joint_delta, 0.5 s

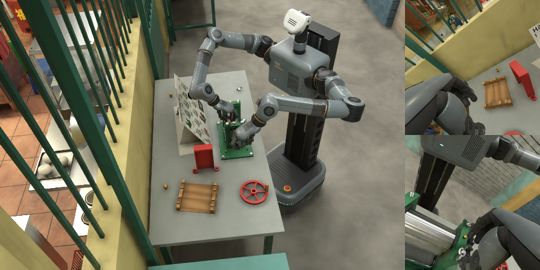R joints 108 55 -114 83 -23 77 71, 499 -60 245, 1 0 -100, -70 72 -1, 35, tips 18 19 124, 26 70 125, 6 71 125, -13 41 66. L joints 89 80 -69 107 90 -64 30, 628 202 360, 0 0 -100, -93 37 0, 42, tips 17 -17 124, 26 -76 125, 6 -76 124, -13 -40 67. Torso joints 642. Base. Camera 1337 972 1547, -37 -57 -73, -78 62 -9

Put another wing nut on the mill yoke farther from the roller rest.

R529494499477518552483496t499503500i500500500m500499500r500500500 L500500500500499501500500t501500500i500500500r500500500 B500500500
